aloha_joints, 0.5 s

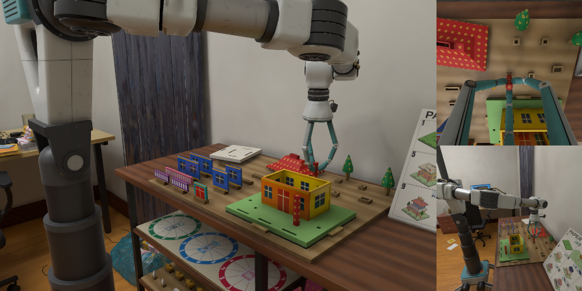R joints 81 32 -97 58 -91 76 -33, 655 -198 85, 0 0 -100, -50 -87 0, 11, tips 0 -12 199, 10 6 199, -11 6 199. Torso joints 456. Base. Camera -210 -776 432, 62 74 -26, 76 -65 -4
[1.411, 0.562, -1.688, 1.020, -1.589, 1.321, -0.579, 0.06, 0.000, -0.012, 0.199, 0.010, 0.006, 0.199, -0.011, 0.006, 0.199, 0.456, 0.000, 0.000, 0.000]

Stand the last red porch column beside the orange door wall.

[1.481, 0.588, -1.672, 1.076, -1.573, 1.397, -0.556, 0.00, 0.000, -0.005, 0.197, 0.002, 0.000, 0.196, -0.002, 0.002, 0.196, 0.456, 0.000, 0.000, 0.000]
